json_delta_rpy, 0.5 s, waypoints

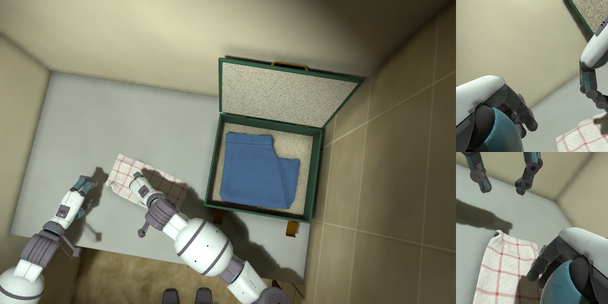R 680 45 77, 5 3 -100, 74 67 6, 52, tips 21 22 153, 30 94 155, 6 94 155. L 676 238 142, 40 -13 -91, -86 29 -42, 46, tips 21 -25 153, 30 -90 154, 6 -91 155. Base. Camera 629 -265 1330, 15 0 -99, -2 -100 0

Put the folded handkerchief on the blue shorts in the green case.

{"right": {"position": {"x": 18.6, "y": 21.4, "z": -28.2}, "rotation": {"roll": -1.7, "pitch": 3.1, "yaw": 23.4}, "thumb": {"thumb_x": 0.1, "thumb_y": -0.3, "thumb_z": 0.0}, "index": {"index_x": 0.0, "index_y": -0.3, "index_z": 0.0}, "middle": {"middle_x": 0.0, "middle_y": 0.1, "middle_z": 0.0}}, "left": {"position": {"x": 0.4, "y": 0.2, "z": 0.0}, "rotation": {"roll": -0.1, "pitch": 0.0, "yaw": 0.0}, "thumb": {"thumb_x": 0.5, "thumb_y": 0.6, "thumb_z": -0.5}, "index": {"index_x": -0.8, "index_y": -0.4, "index_z": 0.2}, "middle": {"middle_x": 0.2, "middle_y": 0.5, "middle_z": -0.1}}}
